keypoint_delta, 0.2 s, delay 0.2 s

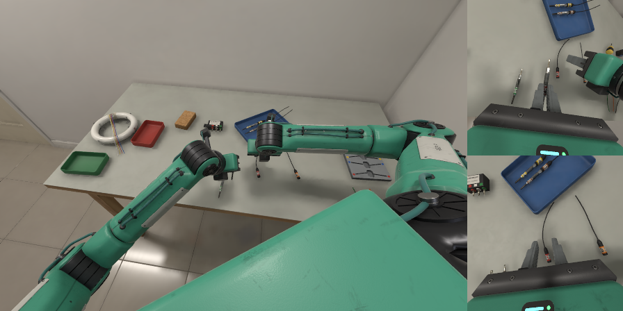R 104 578 484, 2 89 46, 100 0 -4, 28. L -6 547 393, 37 82 44, 93 -37 -9, 7. Camera 1465, 0 77 64, 100 0 0

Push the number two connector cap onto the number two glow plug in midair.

R501524464484499493484499508 L455480512551470477570474480
